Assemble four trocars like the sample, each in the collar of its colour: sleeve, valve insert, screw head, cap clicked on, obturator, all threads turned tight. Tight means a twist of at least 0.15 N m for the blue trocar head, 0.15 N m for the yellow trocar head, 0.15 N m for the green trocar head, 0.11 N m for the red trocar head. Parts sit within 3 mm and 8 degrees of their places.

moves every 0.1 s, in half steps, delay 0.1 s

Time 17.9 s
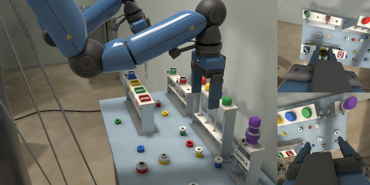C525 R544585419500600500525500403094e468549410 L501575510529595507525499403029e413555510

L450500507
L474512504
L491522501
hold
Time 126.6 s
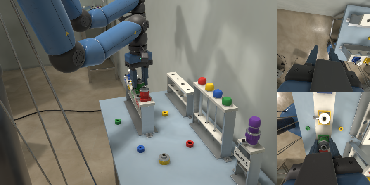C525 R498605492500600500597500522036e450552428 L498591584500600499518500402040e437547535

R500498500500616500500
R500498500500618500500
R500498500500618500500
R500500500500618500500
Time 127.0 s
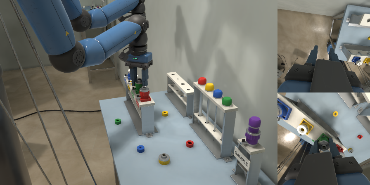C525 R498605492500600500579500438036e450552428 L498591584500600499518500402040e437547535

R500500500500616500500
R499498498500616500500
R497498499500618500500
R500500500500618500500
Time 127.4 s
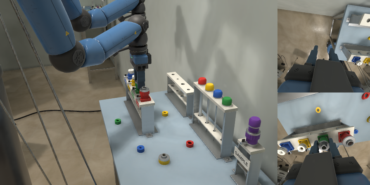C525 R498605492500600500501500400036e450552428 L498591584500600499518500402040e437547535

R500500500500618500500
R500498500500616500500
R498498501500616500500
R498498501500618500500
